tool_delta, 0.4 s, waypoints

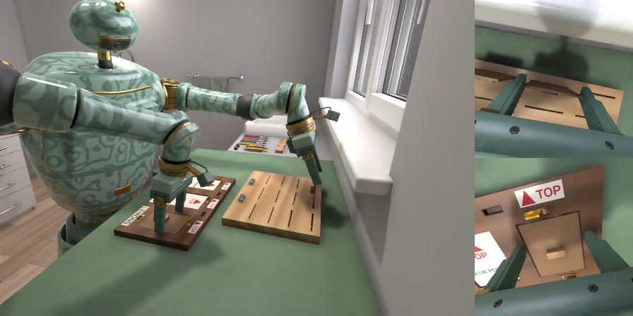R -150 347 544, -14 99 3, -27 -1 -96, 84. L 217 272 647, 39 91 -12, -29 0 -96, 75. Base. Camera 377, 1 34 94, 100 -2 0

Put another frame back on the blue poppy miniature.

R505491461500511501505 L517500462501500501497 B500500500
